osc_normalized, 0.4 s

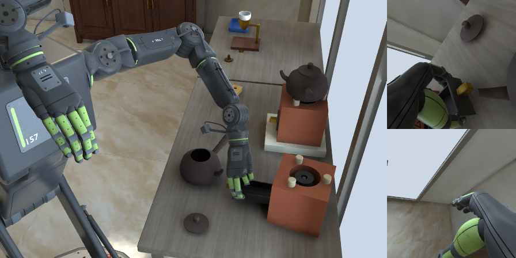R 353 -78 504, 0 0 -100, 100 0 0, 96, tips 15 -12 123, 21 106 124, 4 106 125, -13 107 122, -28 104 102. L 418 400 46, 26 15 -95, -46 89 2, 55, tips 15 -11 124, 23 -81 125, 6 -81 125, -10 -42 56, -22 -42 51. Base. Camera 916 -379 984, -52 59 -62, 75 66 0

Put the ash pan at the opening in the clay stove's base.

[0.000, 0.000, 0.000, 0.000, 0.000, 0.000, -1.00, 0.000, 0.000, 0.000, 0.000, 0.000, 0.000, 0.000, 0.000, 0.000, 0.000, 0.000, 0.000, 0.000, 0.000, 0.000, 0.050, -0.020, 0.003, 0.000, 0.000, 0.000, 0.17, 0.000, 0.000, 0.000, 0.000, 0.000, 0.000, 0.000, 0.000, 0.000, 0.000, 0.000, 0.000, 0.000, 0.000, 0.000, 0.000, 0.000, 0.000]
